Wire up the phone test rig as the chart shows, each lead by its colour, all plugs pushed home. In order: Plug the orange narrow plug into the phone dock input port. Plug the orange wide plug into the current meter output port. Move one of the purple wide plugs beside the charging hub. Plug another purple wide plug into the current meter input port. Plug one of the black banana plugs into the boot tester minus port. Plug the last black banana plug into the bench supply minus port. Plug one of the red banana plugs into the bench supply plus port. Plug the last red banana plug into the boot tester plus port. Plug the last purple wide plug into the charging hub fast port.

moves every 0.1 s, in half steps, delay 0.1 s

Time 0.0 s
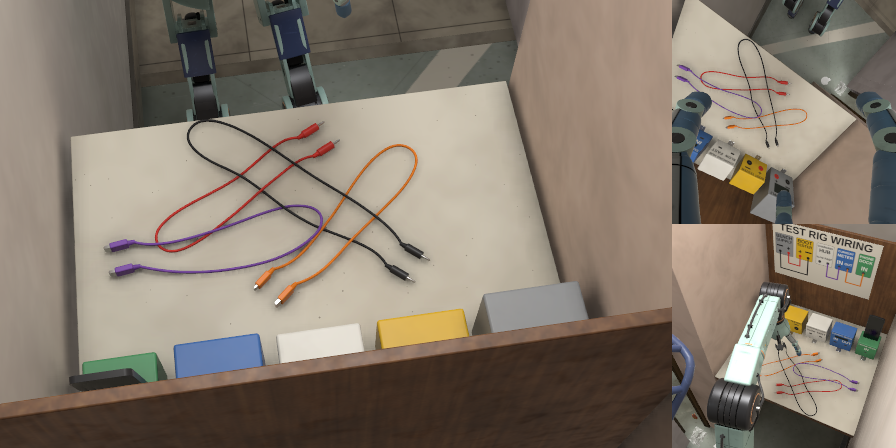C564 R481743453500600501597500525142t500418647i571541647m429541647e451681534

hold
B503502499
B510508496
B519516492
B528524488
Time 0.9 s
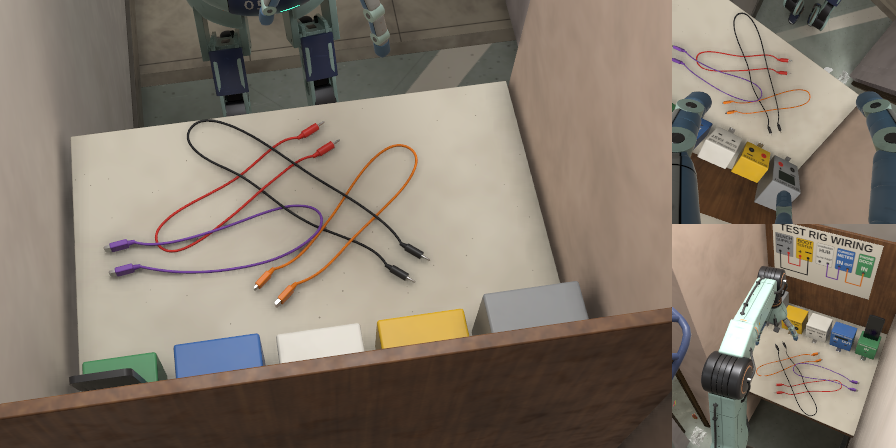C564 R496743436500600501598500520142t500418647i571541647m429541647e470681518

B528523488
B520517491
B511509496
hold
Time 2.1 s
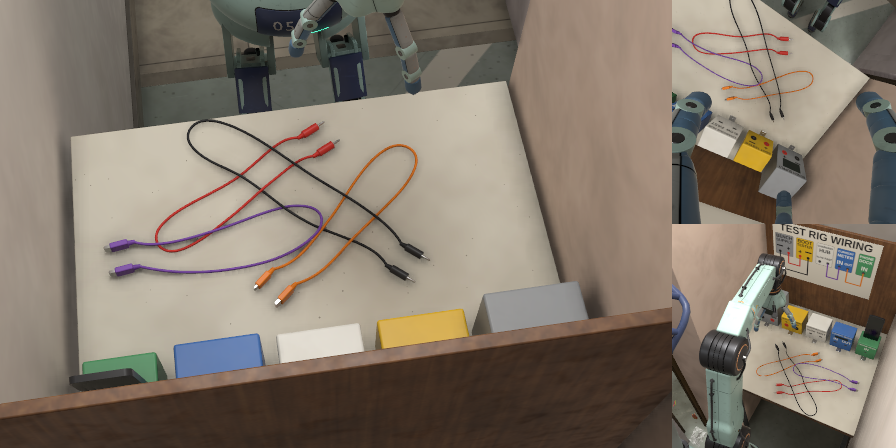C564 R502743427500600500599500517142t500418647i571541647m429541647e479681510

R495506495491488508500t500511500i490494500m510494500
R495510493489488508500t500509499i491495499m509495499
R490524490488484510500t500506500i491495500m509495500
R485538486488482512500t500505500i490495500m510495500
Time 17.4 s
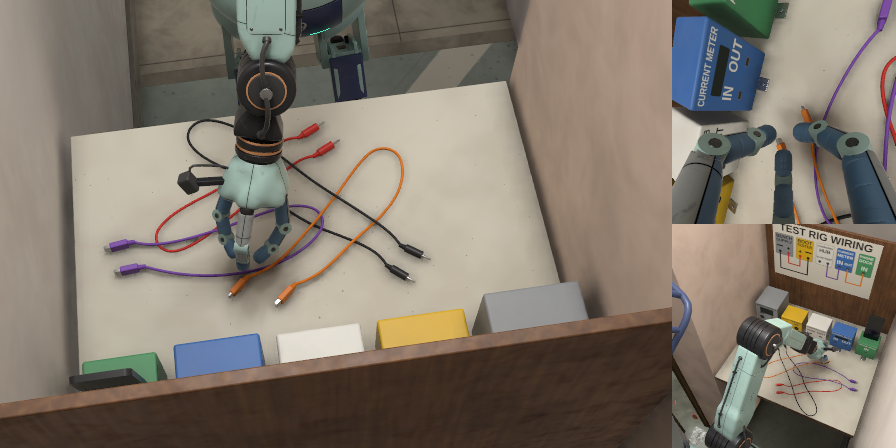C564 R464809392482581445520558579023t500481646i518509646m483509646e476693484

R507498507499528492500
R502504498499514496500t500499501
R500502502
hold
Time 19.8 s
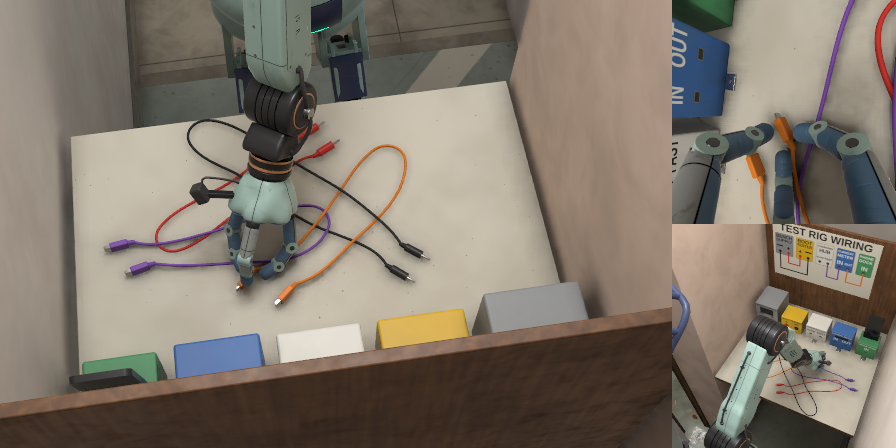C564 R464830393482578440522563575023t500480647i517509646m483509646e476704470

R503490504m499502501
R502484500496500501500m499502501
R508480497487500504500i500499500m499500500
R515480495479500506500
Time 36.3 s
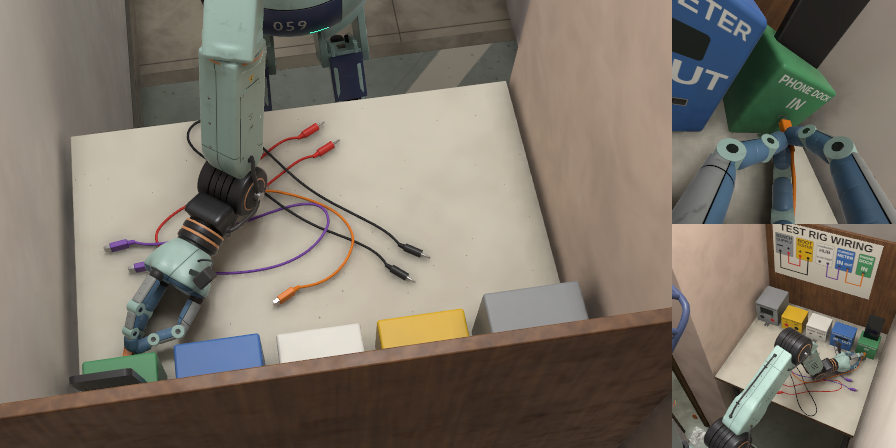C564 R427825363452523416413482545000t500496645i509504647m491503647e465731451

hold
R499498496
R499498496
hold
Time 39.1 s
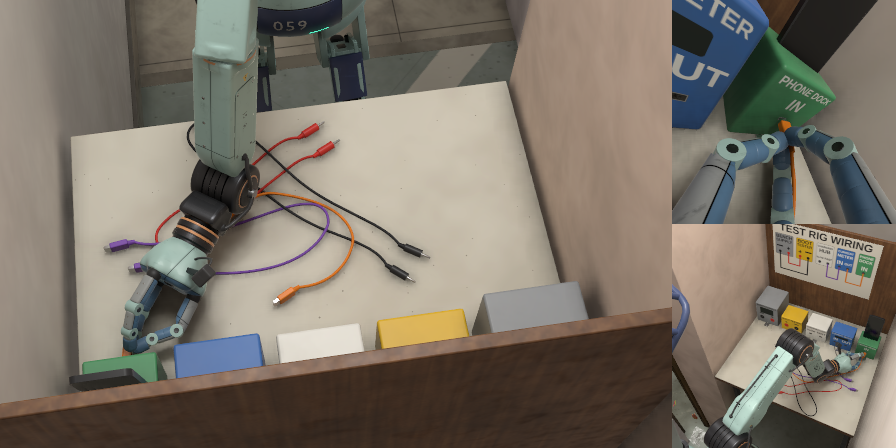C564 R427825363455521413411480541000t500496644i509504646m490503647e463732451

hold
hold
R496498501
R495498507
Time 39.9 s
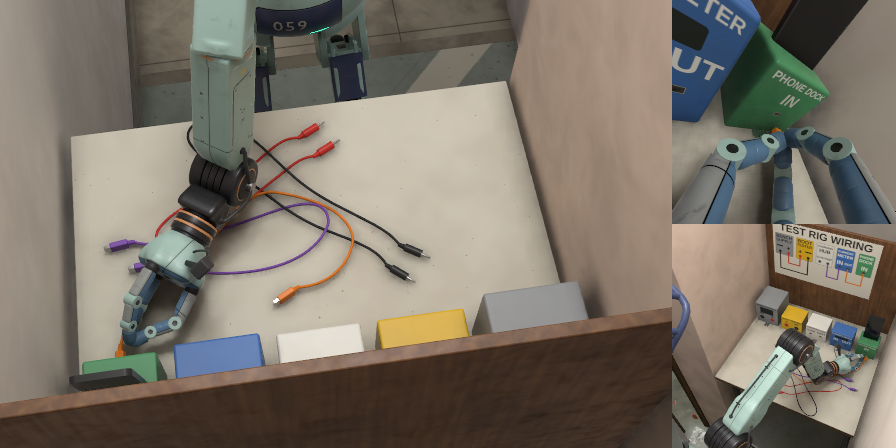C564 R426824365455521413411480541000t500496645i508504646m491504647e463730452

Rt500502499i494497497m507497496
Rt500503498i493496496m508497495
Ri492496496m508496496
R500500500
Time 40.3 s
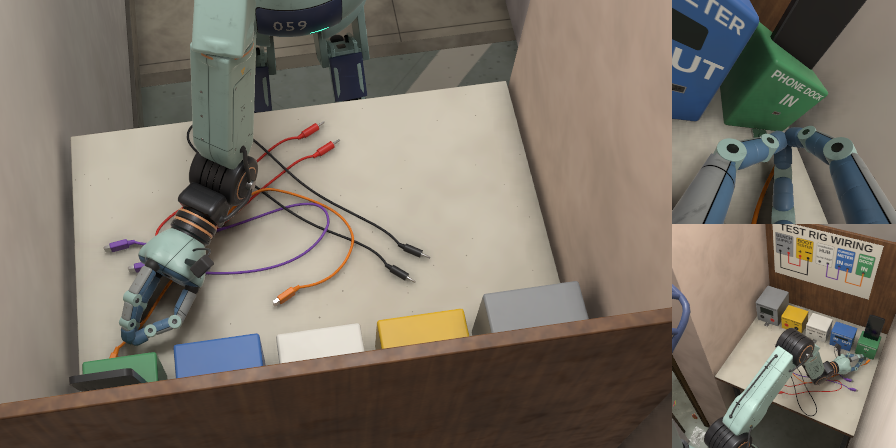C564 R426824366455521413411480541000t500496645i508504647m492504646e463730452

R503494508i493496496m507497496
R515474528504498499500t500497500i498499498m503500498
R524456544503502495500t500489501i505504499m495504499
R526450544497514482500t500485501i509507500m491507500
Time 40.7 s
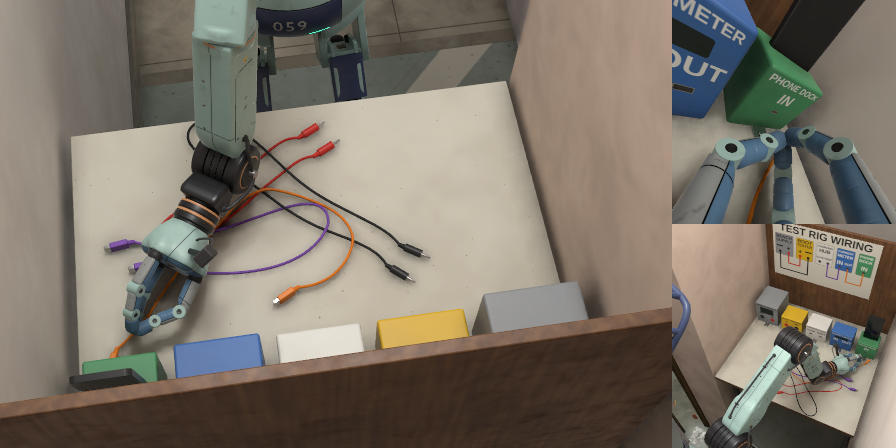C564 R429818371455523414411480541003t500492645i509504646m491505646e465723456

R523458537491526471500i509506501
R516470524486534466500t500494501i506503501m495503501
R511480514482538465500
R508484509479540463500
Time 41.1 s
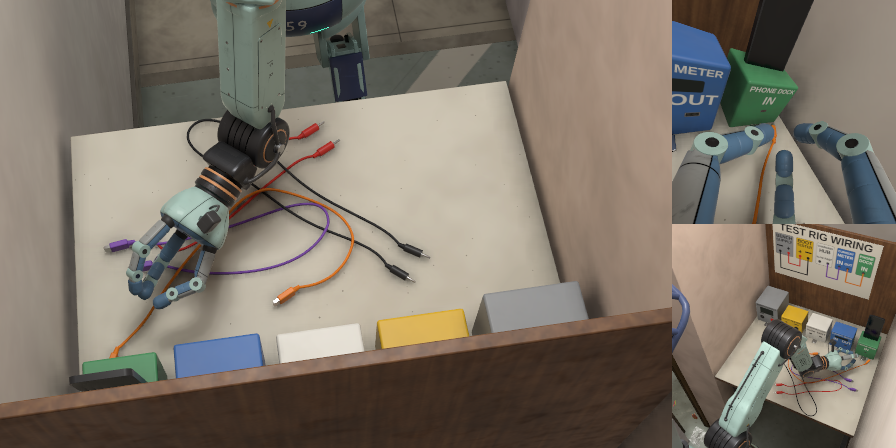C564 R432811377443527423421506561023t500480647i517510647m483510647e472715461

R507486507477538463500
R507486505477538463500
R505488503475538464500
R502490502475538464500
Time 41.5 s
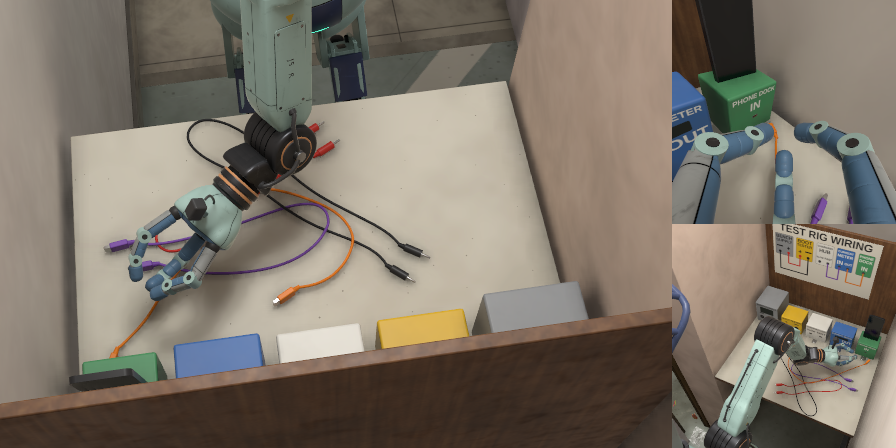C564 R433809379431533436447537576023t500480647i517510647m483510647e477713463

R502492502475538464500
R502492502473536464500
R502492502474536466500
R500490502474536466500
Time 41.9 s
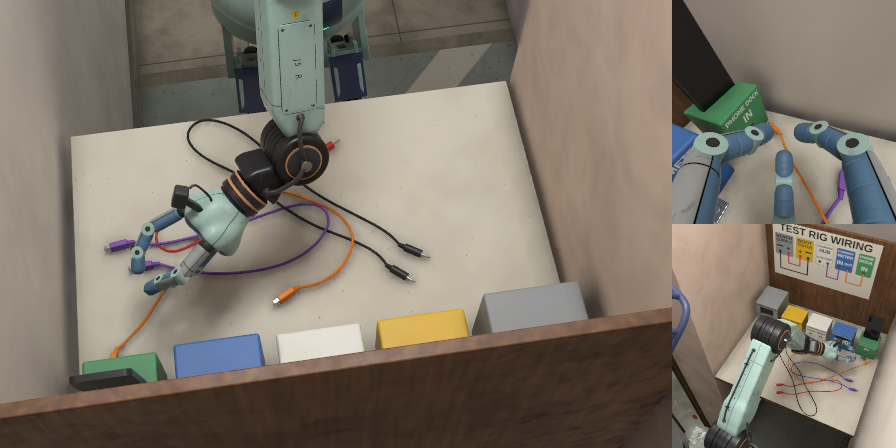C564 R433807380425541449482562577024t500480647i517510647m483510647e479712464

R500492500473536464500
R500494500474536466500
R500494500474538466500
R500494500474536466500
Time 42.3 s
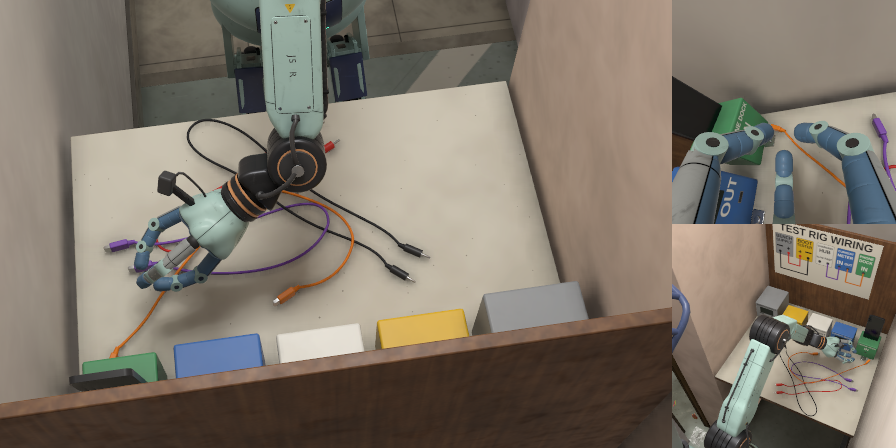C564 R434806380424552461520576562024t500480647i517510647m483510647e478710465

R498494498474536466500
R498492498474538466500
R498494498474538466500
R498494500474538466500
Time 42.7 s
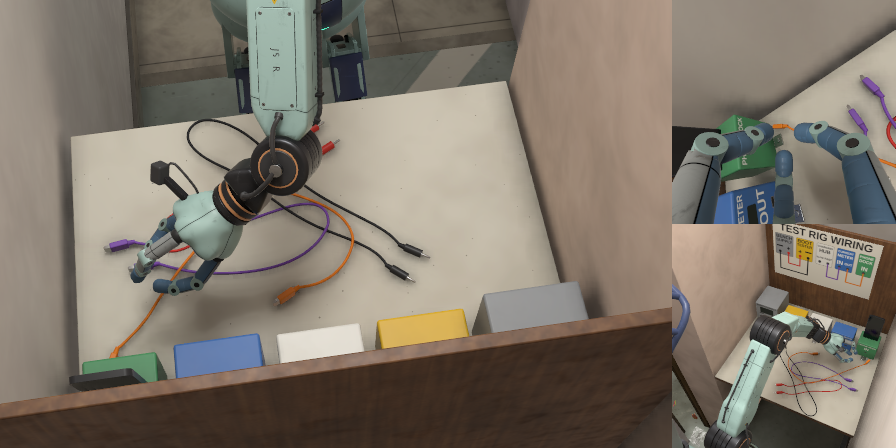C564 R433805380429564470554576536024t500480647i517510647m483510647e477709466

R498494500474538468500
R498496498474538468500
R496498499476538466500
R496496499476538466500
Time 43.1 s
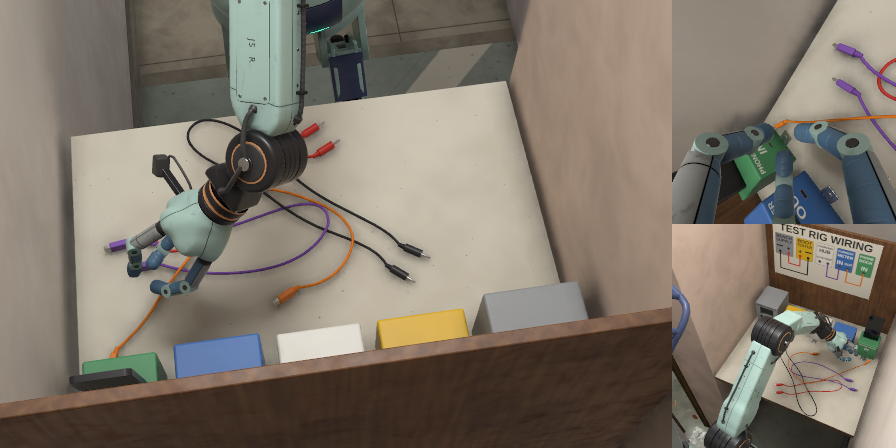C564 R433805380439575476577563503024t500480647i517510647m483510647e474708467

R496496499476538468500
R495494497476540468500
R495496497476542468500
R495496497476542468500
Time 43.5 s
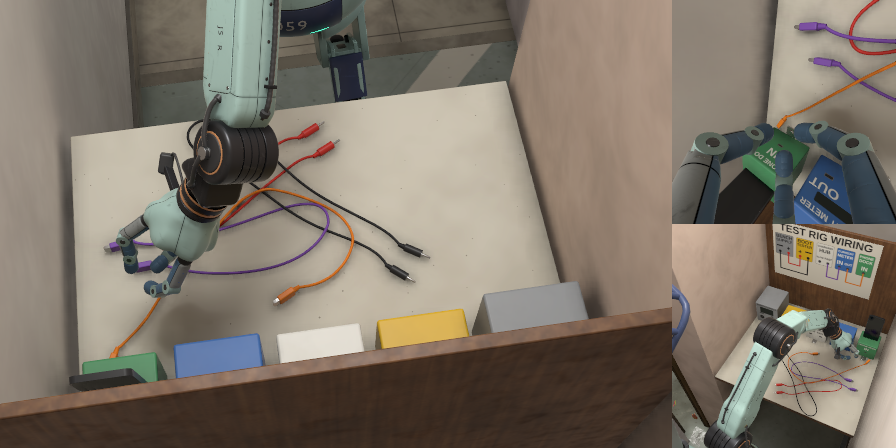C564 R433804380452585478586540468024t500480647i517510647m483510647e470706468

R496498499478540467500
R496498499480540467500
R494498499480542469500
R493498497480542469500
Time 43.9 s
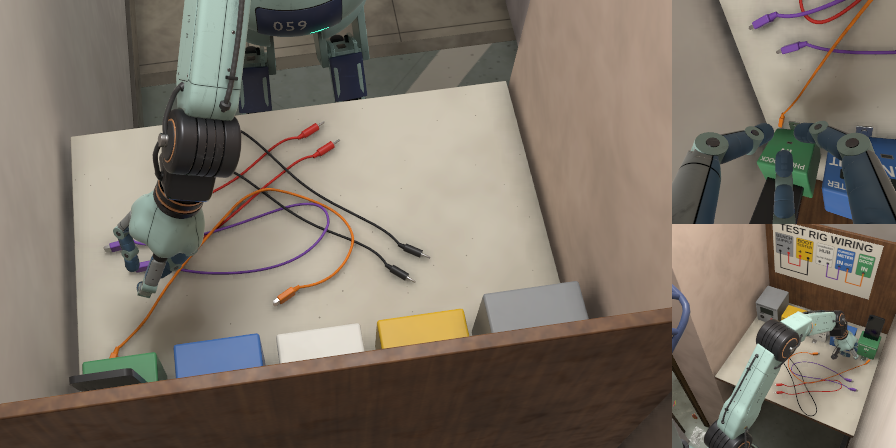C564 R432804379466591477577513438024t500480647i517510647m483510647e467705469

R495500497480542467500
R495500497480542467500
R493500497482544467500
R493500497484544468500
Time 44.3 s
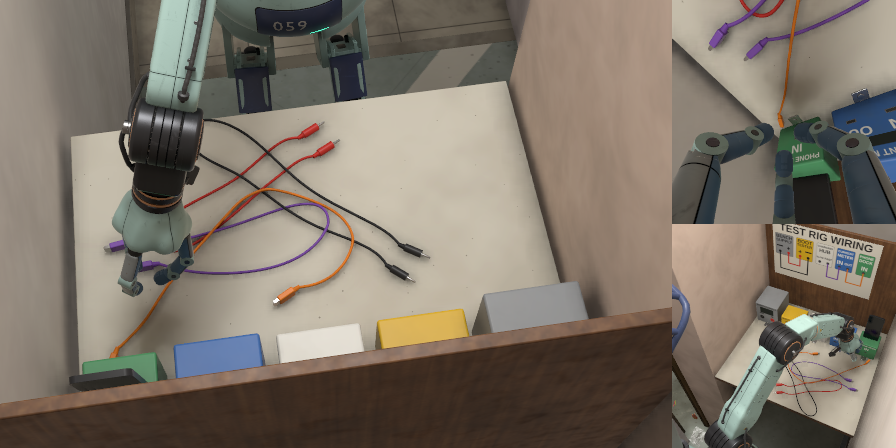C564 R432804378478594473556489418024t500480647i517510647m483510647e464705470

R493500497484544468500
R493500497484544468500
R493500497484544468500
R493502495486544468500
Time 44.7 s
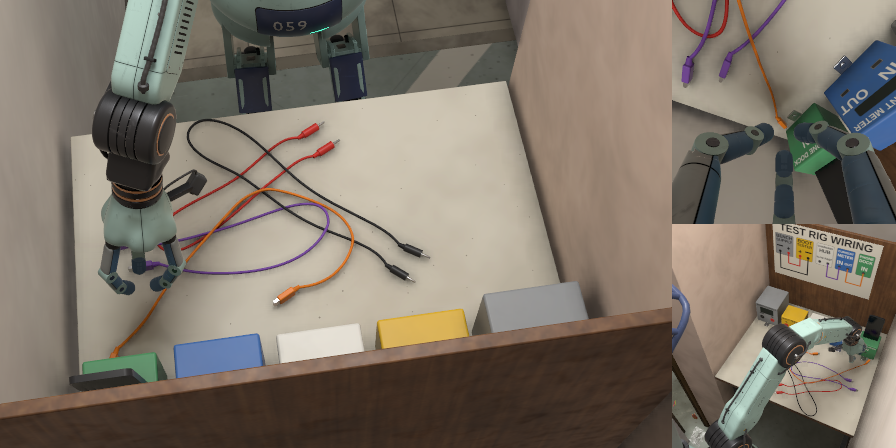C564 R431804378491594467521469407024t500480647i517510647m483510647e460704471

R493502495486542468500
R493502493486544466500
R493502493488544468500
R491504494490546467500
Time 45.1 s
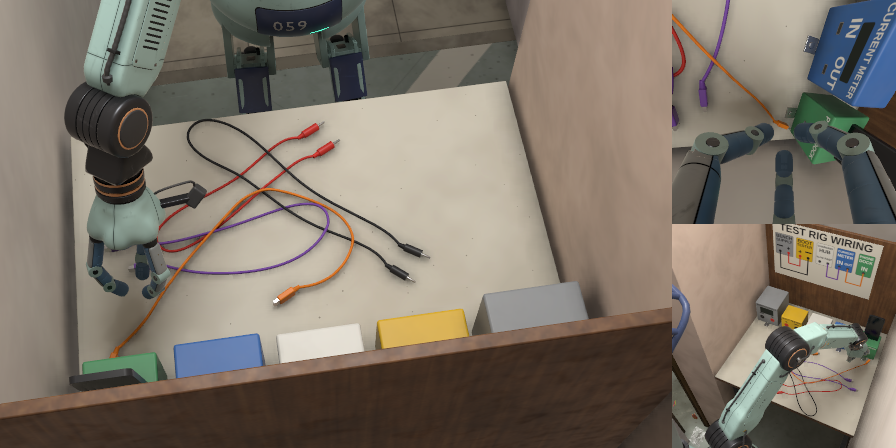C564 R429804376502591458476460412024t500480647i517510647m483510647e456704472

R490506492488546468500
R490506492488544468500
R490506490490544467500
R487508486490544467500
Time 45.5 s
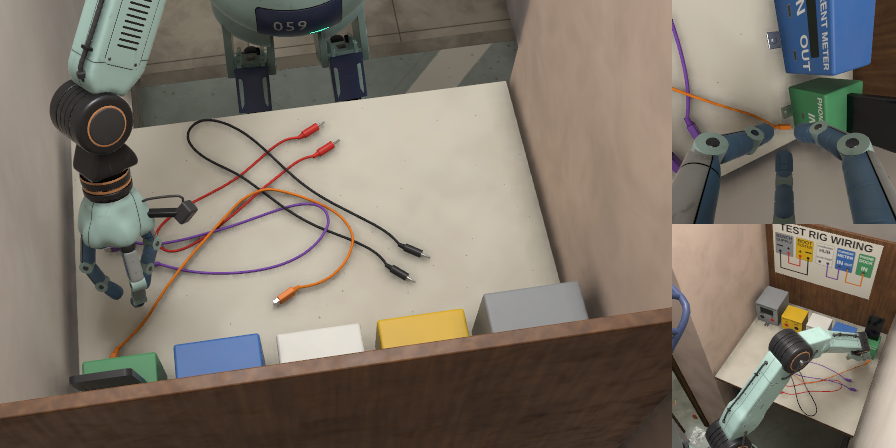C564 R427805373508586450438465430024t500480647i517510647m483510647e453705472

R483512483491540471500
R475516474493526483500
R474518470495512495500
R485512482
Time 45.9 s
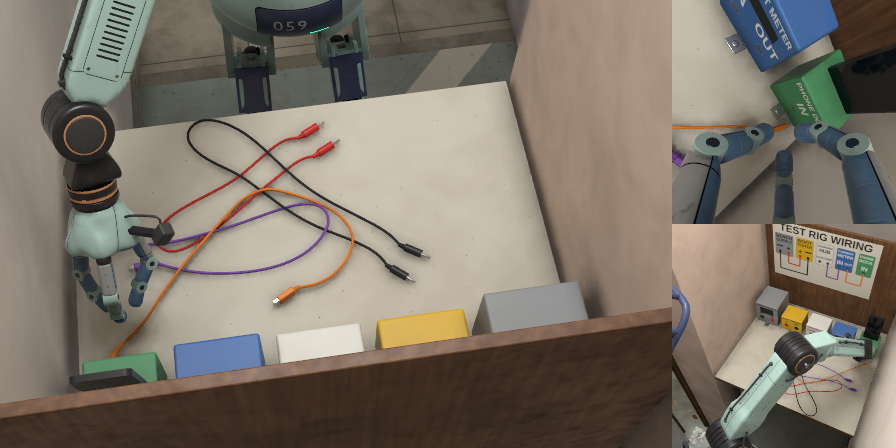C564 R423808368509582444421472446024t500480647i517510647m483510647e450710469

R495504495
hold
hold
R520482521
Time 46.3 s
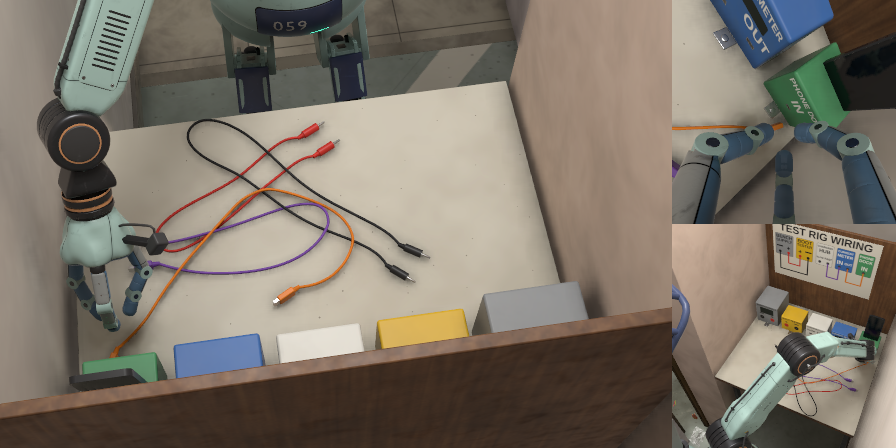C564 R422809367509582443421471446024t500480647i517510647m483510647e449710469

R538466544500496502500
R546464553506480509500
R539478546513462518500
R528492532518452521500
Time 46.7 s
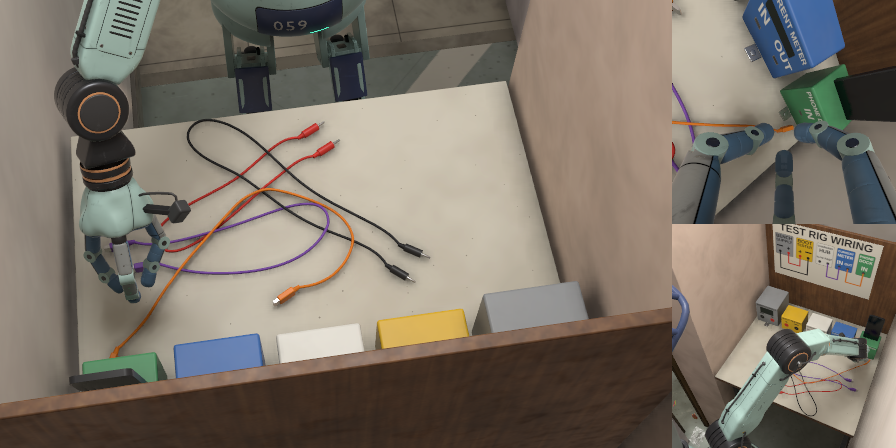C564 R431802377511585448432468434024t500480647i517510647m483510647e455702476

R520500523518450521500
R515506518516448524500
R513510516516448524500
R510514510516450522500
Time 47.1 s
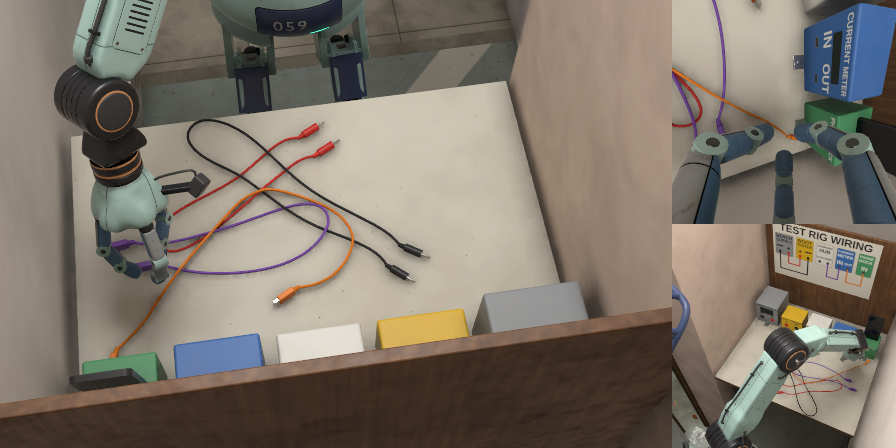C564 R434803382512592463468469411024t500480647i517510647m483510647e456702475

R505518505516450522500
R502522502516450524500
R502524500516450524500
R499528496516452524500
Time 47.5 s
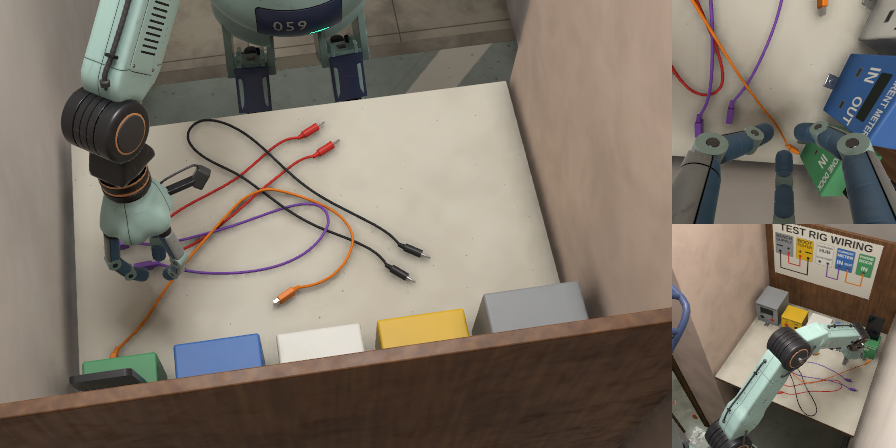C564 R435807383508597476503476403024t500480647i517510647m483510647e456705471

R492534491516450524500
R484548480514452522500
R475556472514456520500
R472554468508472513500
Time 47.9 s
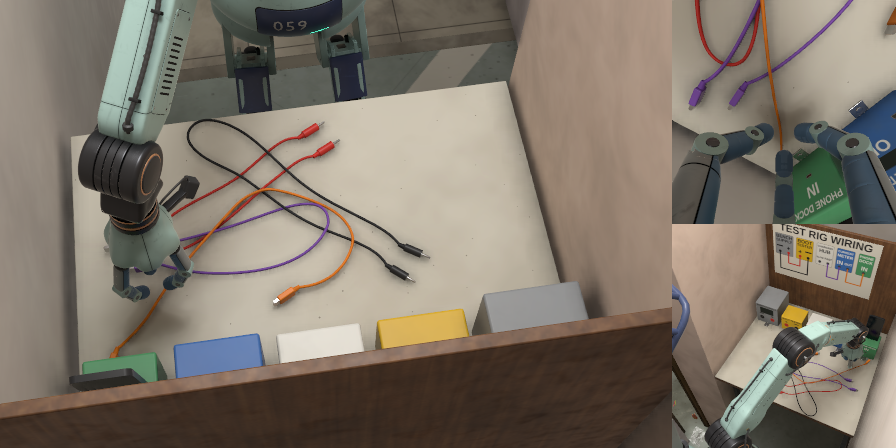C564 R431818380497599490544492411024t500480647i517510647m483510647e456717461

R474548470
R485538482
R495534495
R500528500
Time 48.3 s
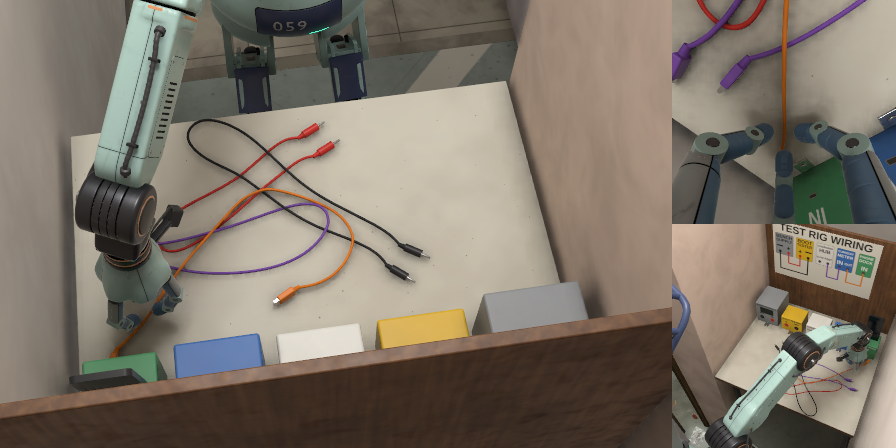C564 R428826376495600491549495413024t500480647i517510647m483510647e454725456

R500524500
R500520500
R500516500
hold
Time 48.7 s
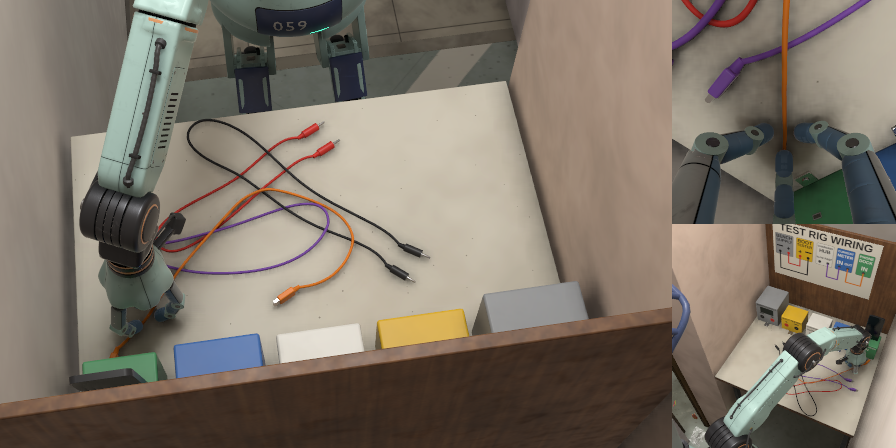C564 R428831376495599491549494413023t500480647i517510647m483510647e454727455

hold
hold
R500504500500500502500t500505500i496498500m504497500
hold
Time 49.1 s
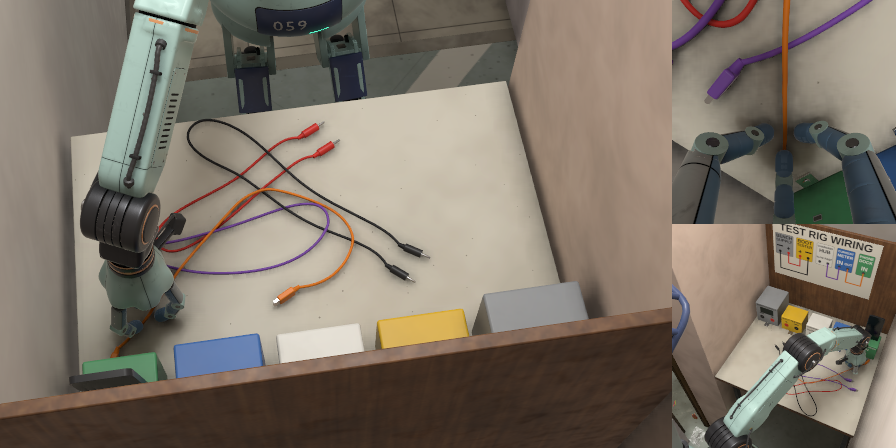C564 R428831376494599491549495413022t500481647i517510647m484510647e454728455

Rt500505500i496498500m505497500
Rt500505500i496498500m506497499
Rt500505500i496498500m506497499
Rt500505500i496498500m502499499
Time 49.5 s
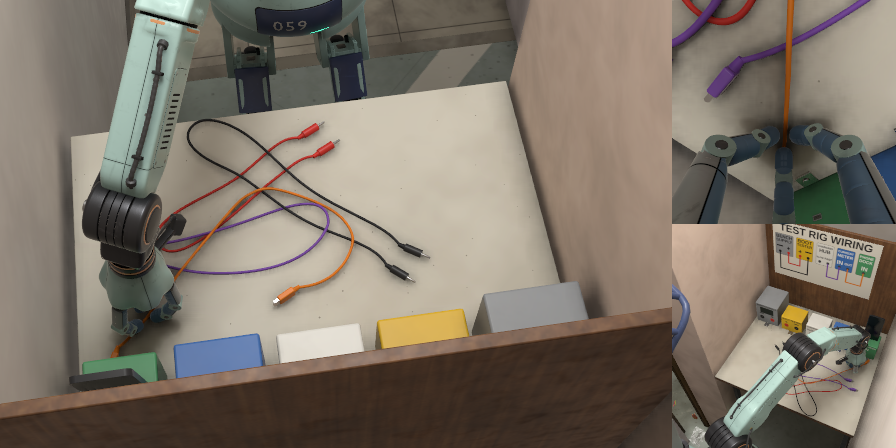C564 R427831376494599491549495413012t500488647i512507647m486508648e454728455

Rt500505500i496497500
R505504503t500505500i496497500
R512502508t500505500i495497500
R521504513t500505500i495497500
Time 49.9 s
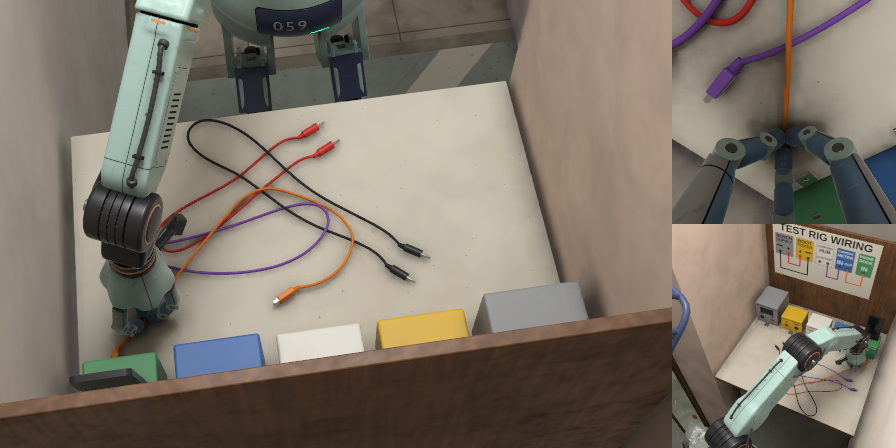C564 R428831376494599491549495413005t500494647i508504647m485508648e454727455

R525504516t500506499i495497499
R525504516i494496499
R527504516t500503498i497497498m505499498
R527504516t500507496i493494495m509496496
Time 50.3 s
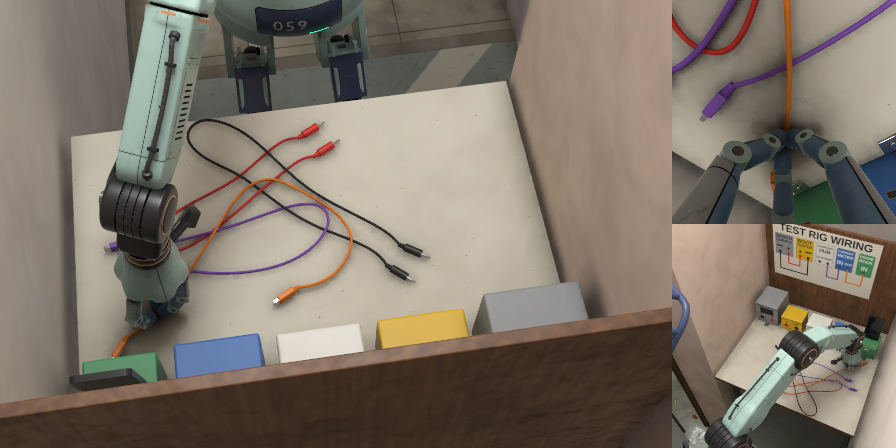C564 R433831379494599490549495413003t500495648i505505648m484508648e456724456

R525504516t500509496i492492494m510495496
R525504514m507496497
R525504514
R525504516t500507496
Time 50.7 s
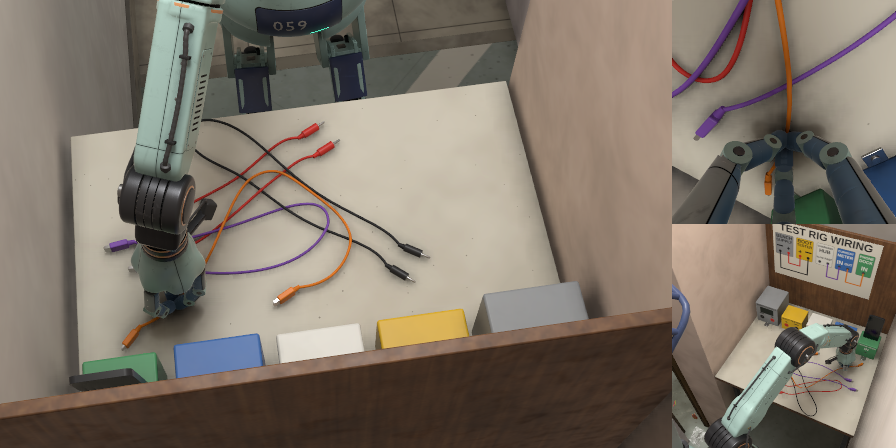C564 R438831382494599491549495413000t500497647i504507647m490506645e460720458

R527504516
R525504516
R525504516
R525504516
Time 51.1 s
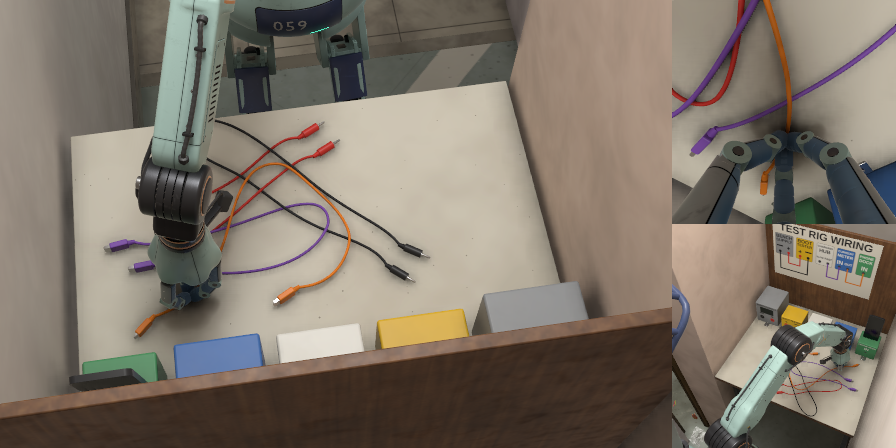C564 R444831385494599491549495413000t500497647i503507647m491505645e462717460

R525504516
R525504514
R525504514
R525504514
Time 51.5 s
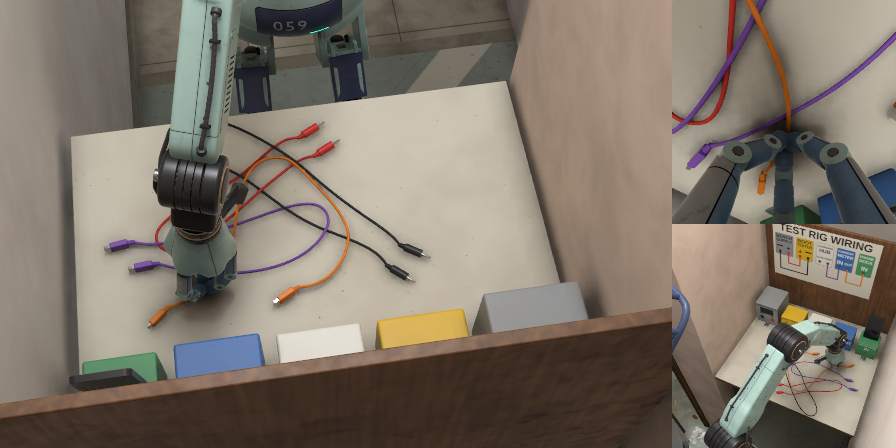C564 R448831388494599491549495413000t500497647i503507647m491505645e464715461

R516504509
R507504505
hold
hold
R500502502t500505497i494493496m504498498
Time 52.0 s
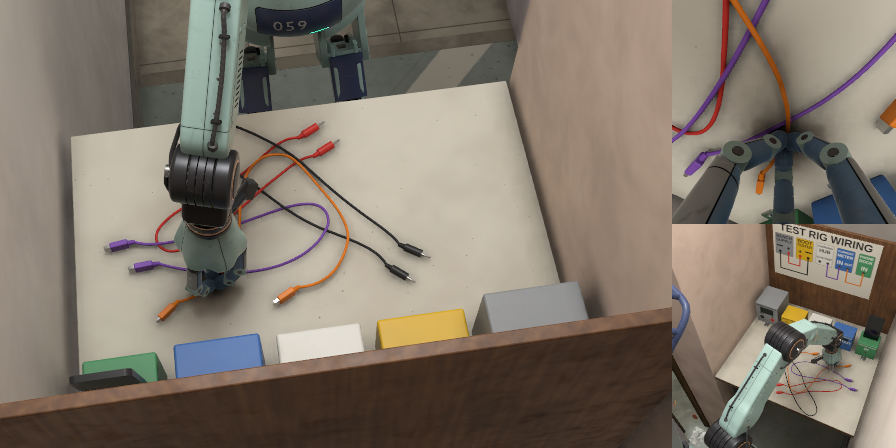C564 R451831389494599491549495413000t500496647i503507647m490505645e466714462

R500500502t500497499i502497498m499501500
R500496502t500487500i510502499m494504501
R500492500t500485499i513504499m493505501
R500486500t500488500i511504500
R500478500
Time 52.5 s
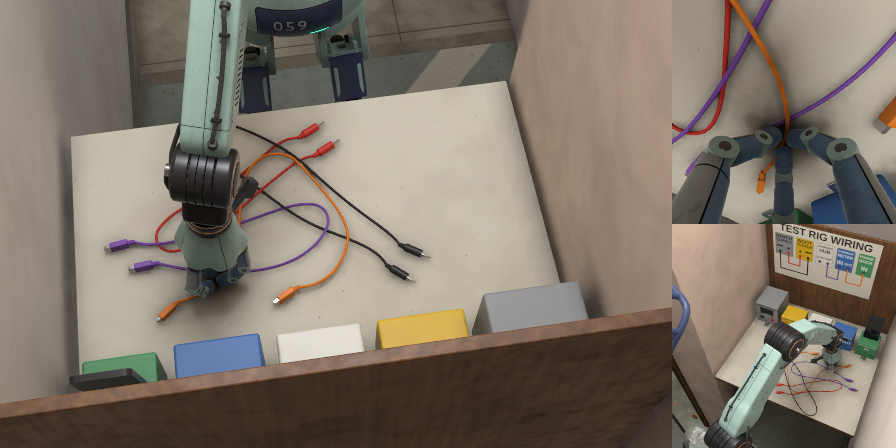C564 R451830390494599491549495413017t500483646i512509646m485509646e466713463

R500462500
R500448500
R500438500
R500440500
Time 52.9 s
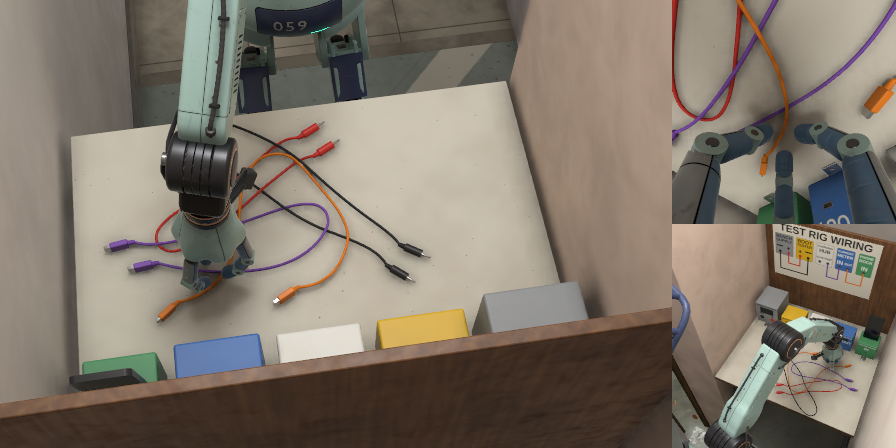C564 R451821390494599491549495413023t500480647i517510646m483510646e466708467

R500460500
hold
hold
hold
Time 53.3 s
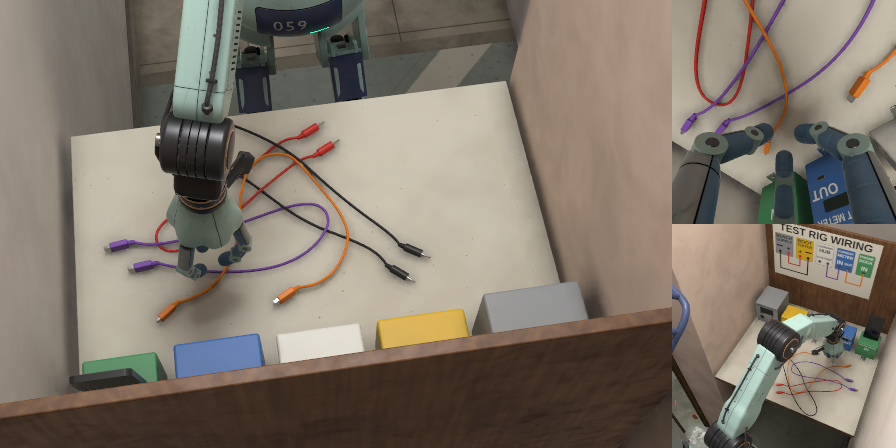C564 R451814390494599491549495413023t500480647i517510646m483510646e467706469

hold
R500496500501488506500
R500492500500474514500
R502492498502462522500
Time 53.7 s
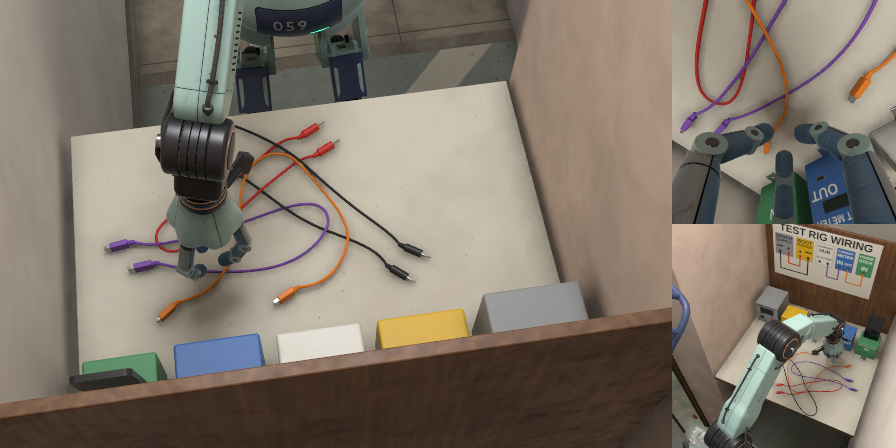C564 R451813390492599491554497416023t500480647i517510646m483510646e468706469

R502492498503456526500
R500494498501452528500
R498498498501454526500
R497500496503454526500
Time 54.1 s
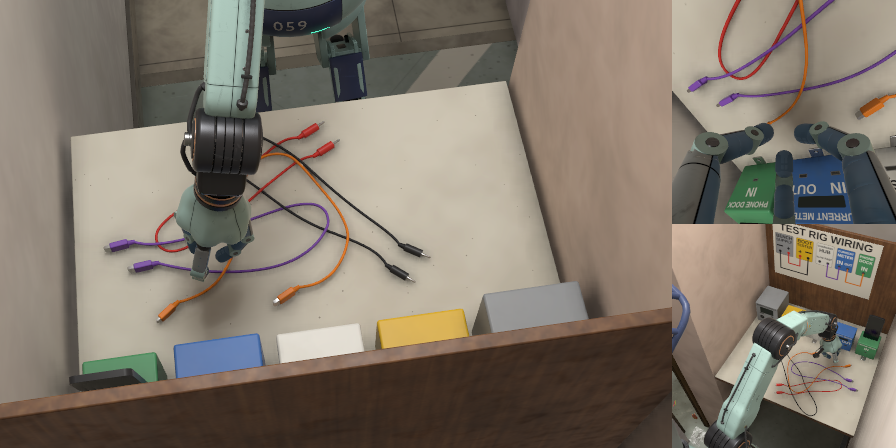C564 R450812389477596486578510438023t500480647i517510646m483510646e471704471

R497502496503452528500
R497504496501452528500
R497504496501452526500
R498504498501452526500
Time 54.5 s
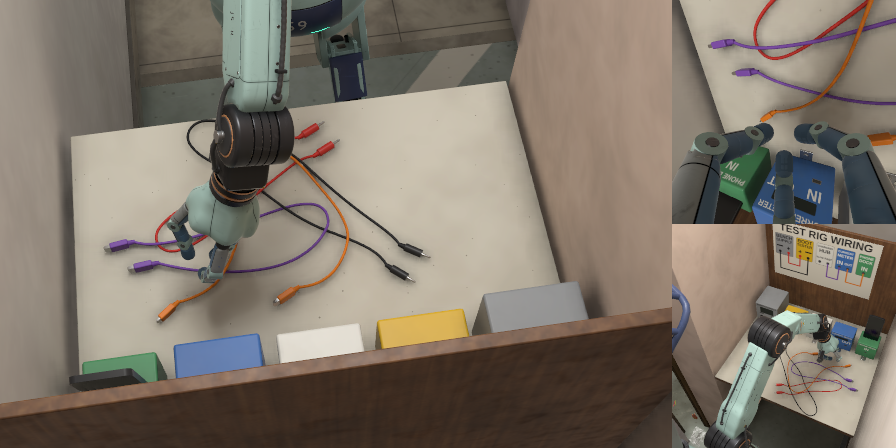C564 R449812388464590477591528470023t500480647i517510646m483510646e474703472

R496506499501454528500
R493508497503454528500
R493508495503452528500
R495510495501452528500
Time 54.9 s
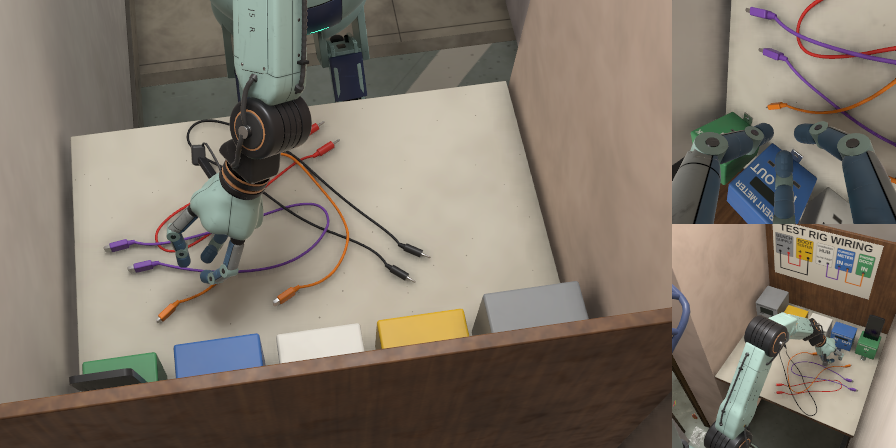C564 R448813387457583464588547503023t500480647i517510646m483510646e475702473

R495512497501452528500
R495512495501452526500
R493514495501452526500
R493516495503452528500
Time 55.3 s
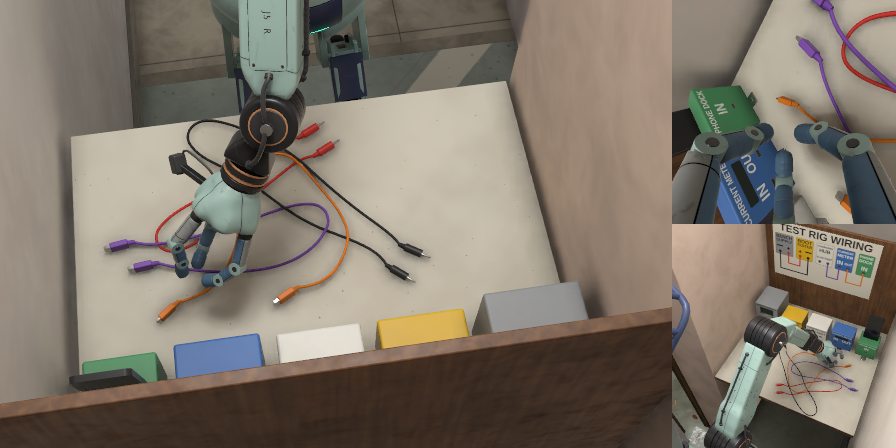C564 R447816386457574449571563532023t500480647i517510646m483510646e475702473

R493518493503452528500
R490522492501452528500
R492526491501452526500
R494524491502462520500
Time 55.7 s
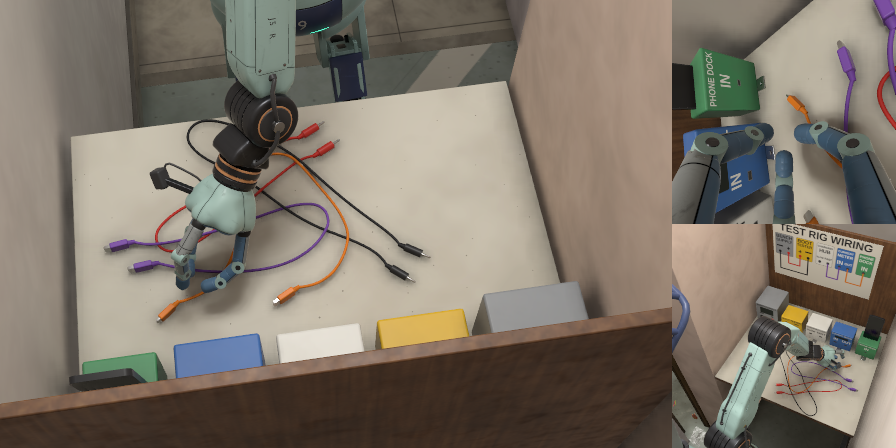C564 R445819384462568437545573552023t500480647i517510646m483510646e473704471

R499520492500472514500
R499510496
R500504500498496502500
hold
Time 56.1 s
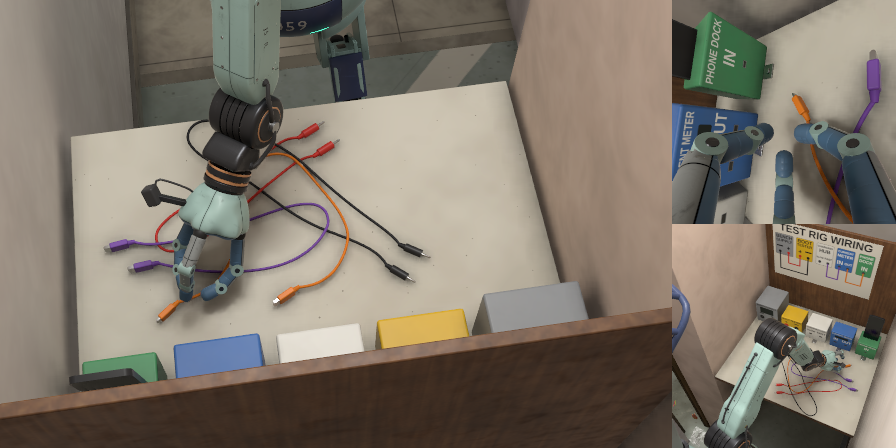C564 R445823383469565430525576560024t500480647i517510646m483510646e470707468

hold
R489502496
R481506493500498500500
R476508492
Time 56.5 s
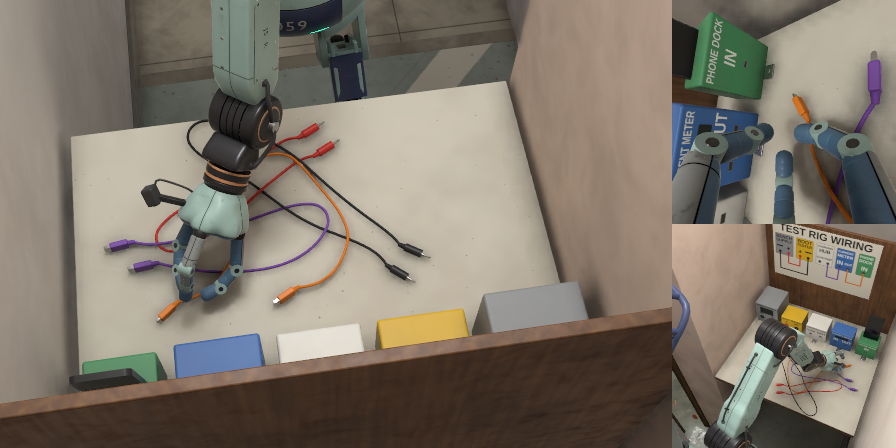C564 R443824382469564430524577559024t500480647i517510646m483510646e469707467

R474506492
R476506492
R479508494502498500500
R487516496
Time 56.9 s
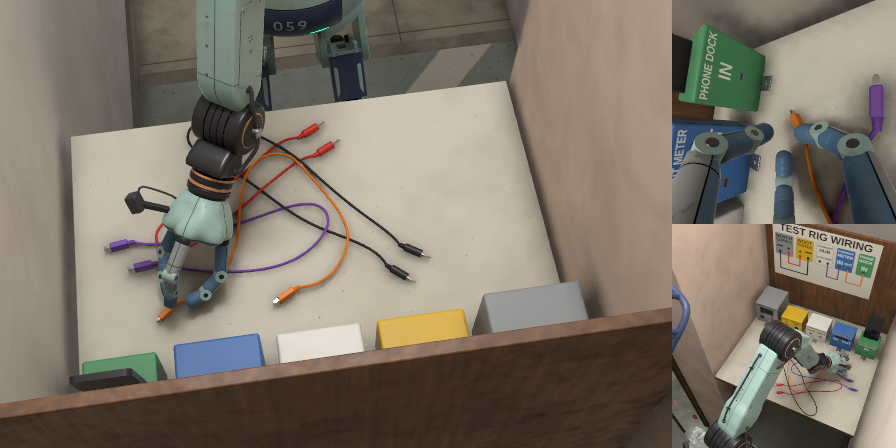C564 R438825380470564430524577560024t500480647i517510646m483510646e466709466

R496522499
R500522500
R500516500
R500510500
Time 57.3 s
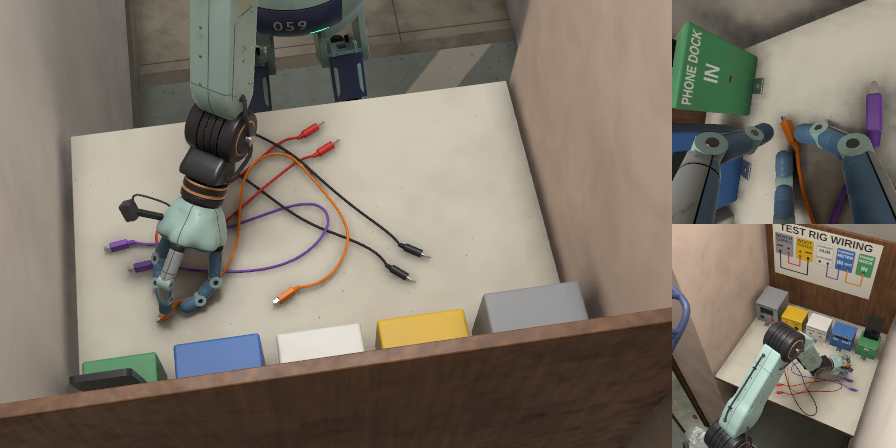C564 R437830380470565430524576560024t500480647i517510646m483510646e465712463

hold
hold
Ri501501501
Rt500505500i497499501m503499501
hold
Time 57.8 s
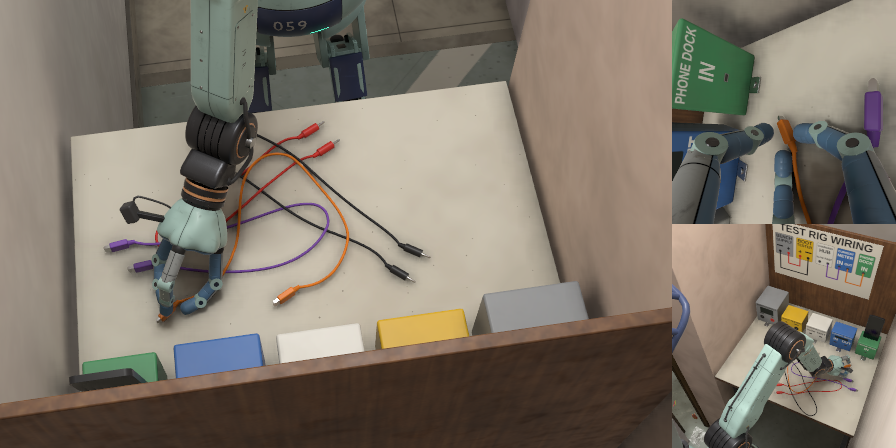C564 R437830380470565430524576560022t500481647i517509646m484509646e465712463

R500504500t500505500i496498500m504499500
R500506500t500505500i495498500m505498500
Rt500505500i495498500m505498500
R500504500t500505500i495499500m505499500
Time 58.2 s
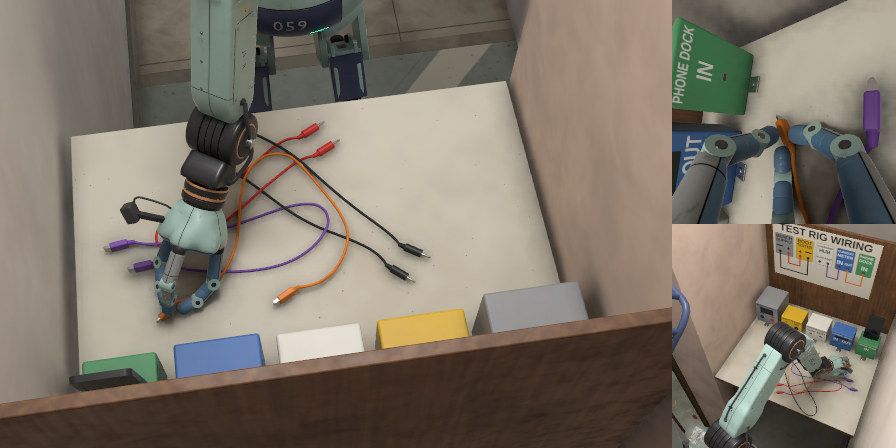C564 R437831380470565430524576560009t500488647i512505647m488505647e465713463

Rt500505500i499501500m501501500
Rt500505500
Rt500503498i495499498m505499498
Rt500506496i490496496m509496496
hold
R500496500
